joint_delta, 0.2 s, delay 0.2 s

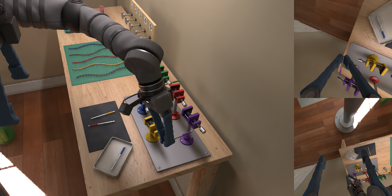R joints 111 34 -75 125 -104 125 -135, 327 -94 364, 0 0 -100, -14 99 0, 124. L joints 81 12 -83 73 -129 83 -119, 662 -51 141, 27 -28 -92, -36 86 -36, 5. Camera 540 -472 677, 10 74 -66, 99 -10 4

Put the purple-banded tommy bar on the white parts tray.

L529514460650440638730495
